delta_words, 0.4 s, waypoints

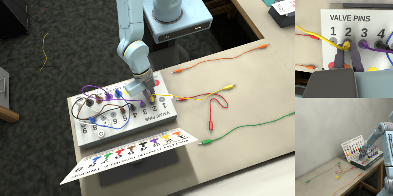R -27 678 320, 28 86 -43, -85 1 -52, 13. Camera 780, -6 91 42, 100 7 0

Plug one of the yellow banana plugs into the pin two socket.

R right 1 down 21 near 1 tipaway 1 close 13
